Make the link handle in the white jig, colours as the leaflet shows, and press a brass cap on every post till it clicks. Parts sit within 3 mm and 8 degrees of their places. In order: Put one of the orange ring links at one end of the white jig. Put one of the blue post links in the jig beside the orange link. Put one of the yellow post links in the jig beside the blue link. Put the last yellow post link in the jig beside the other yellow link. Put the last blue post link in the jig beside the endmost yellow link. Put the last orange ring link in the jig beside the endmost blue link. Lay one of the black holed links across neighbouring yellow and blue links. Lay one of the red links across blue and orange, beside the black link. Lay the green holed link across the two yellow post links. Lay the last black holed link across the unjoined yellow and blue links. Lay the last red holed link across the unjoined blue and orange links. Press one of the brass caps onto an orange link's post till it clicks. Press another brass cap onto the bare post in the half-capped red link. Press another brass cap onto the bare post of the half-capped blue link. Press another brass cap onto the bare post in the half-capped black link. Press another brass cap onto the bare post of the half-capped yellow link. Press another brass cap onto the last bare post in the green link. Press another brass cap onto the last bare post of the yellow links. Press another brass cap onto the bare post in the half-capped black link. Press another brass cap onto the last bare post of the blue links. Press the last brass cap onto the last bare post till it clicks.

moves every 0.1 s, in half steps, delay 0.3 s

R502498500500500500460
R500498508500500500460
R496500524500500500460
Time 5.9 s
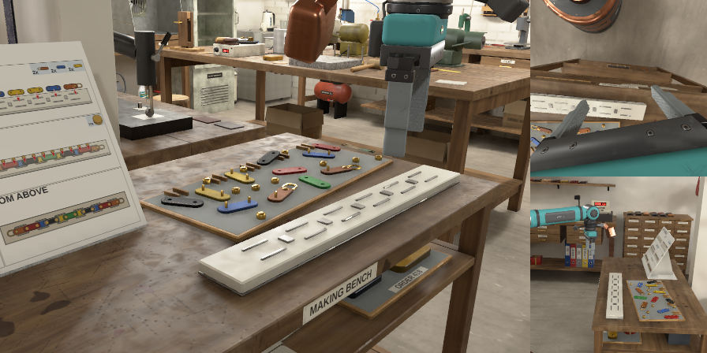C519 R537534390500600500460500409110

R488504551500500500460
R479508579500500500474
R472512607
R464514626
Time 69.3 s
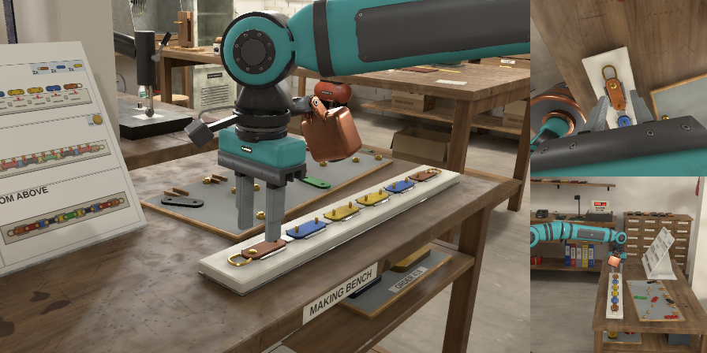C519 R496569411500600500433500575040

R447496586502552500500
R447498588502554500500
R447498588502554500500
R445498587500554500500
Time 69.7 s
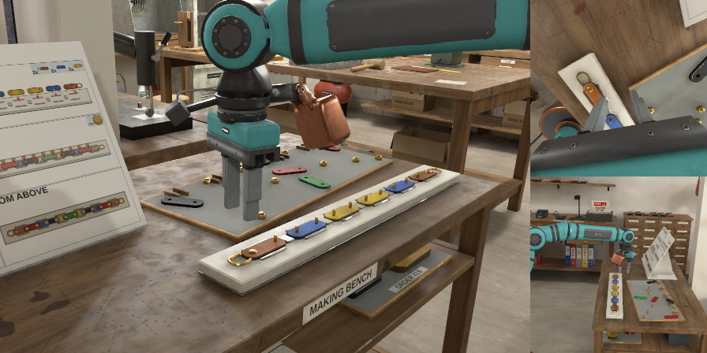C519 R490567421500600500451500587040

R447498588500552500500
R445498587500552502500
R447500588500552502500
R450506582500550500500
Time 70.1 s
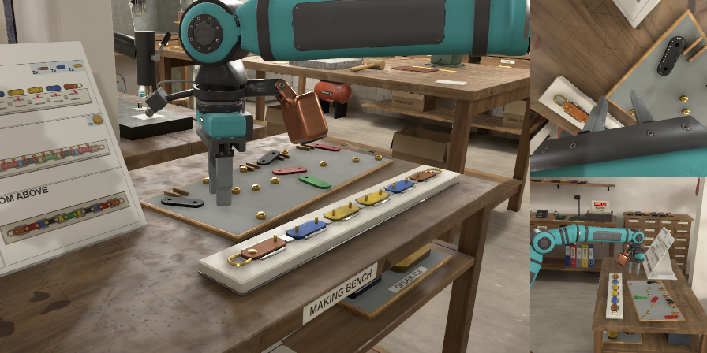C519 R481567434500600500477500597040

R456512573500544500500
R465522558500536500500
R476526542502526500500
R485522524
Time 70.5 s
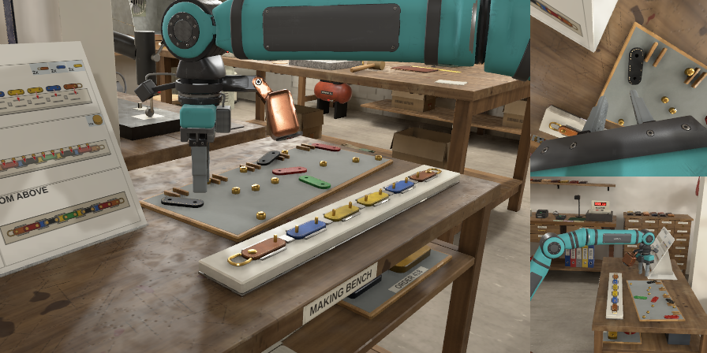C519 R473568447500600500503500600040

hold
hold
hold
hold
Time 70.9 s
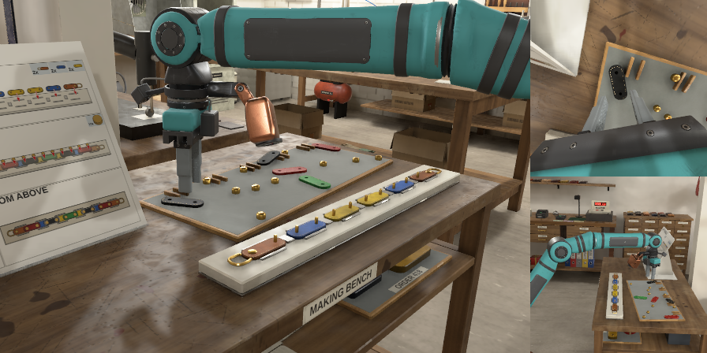C519 R469572453500600500517500599040

R494512501
R487526502
R487534502
R492532500
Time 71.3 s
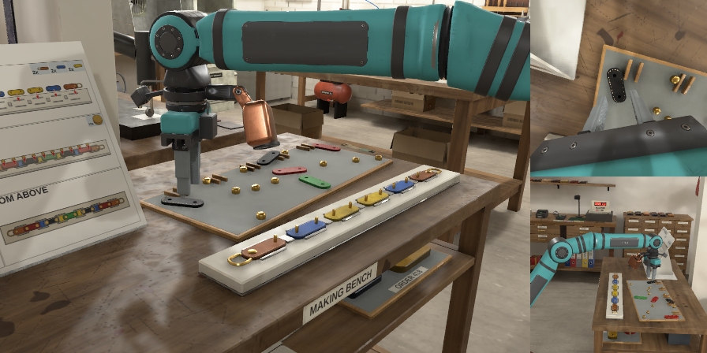C519 R469572454500600500517500598040

R498522500
R502514500
hold
hold
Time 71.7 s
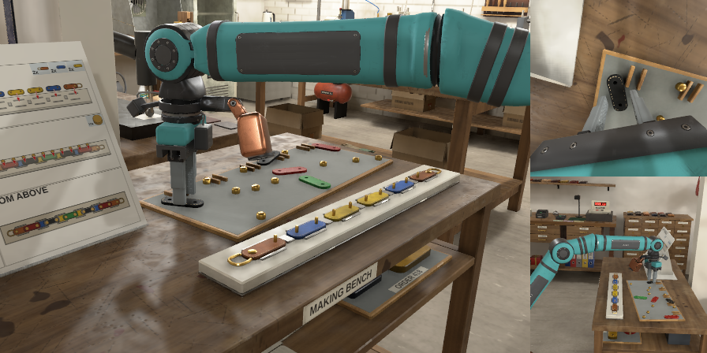C519 R467577454500600500517499598040

hold
R500498498500500502484
hold
hold
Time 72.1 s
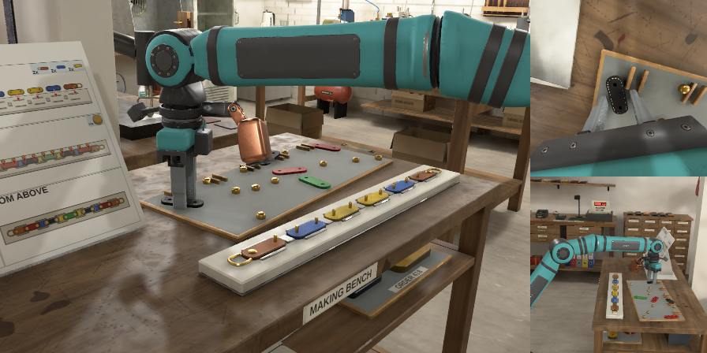C519 R467579454500600500517500599040

hold
hold
R502496500500502500495
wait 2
R502496498500500500500
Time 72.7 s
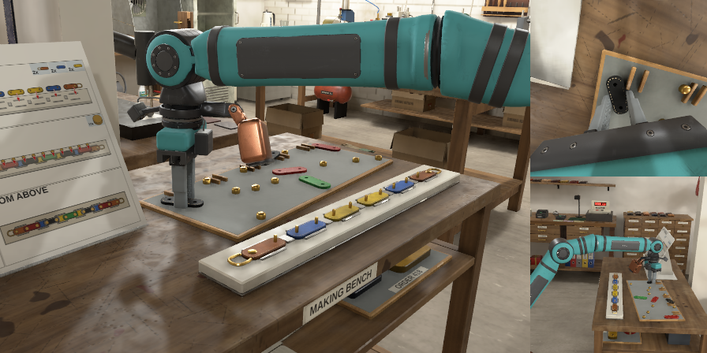C519 R467579454500600500517500598027

R502498498
hold
R502496500
R502486500
R504472499500498500500
R513456494500494500500
R526444491500488500500
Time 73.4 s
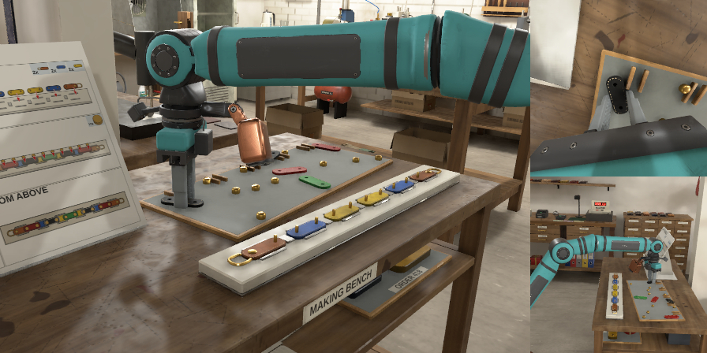C519 R467579454500600500518500598027

R546442482500478500500
R564450475500468500500
R581464468500460500500
R594476465500454500500
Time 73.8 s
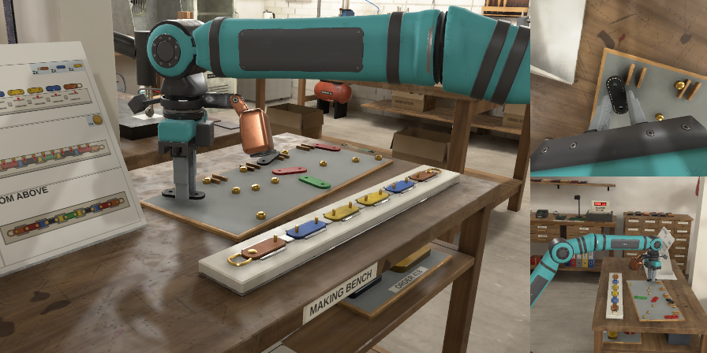C519 R469573453500600500514500599027

R603486462500450500500
R605492461500448500500
R607496461500446500500
R607498459500446498500
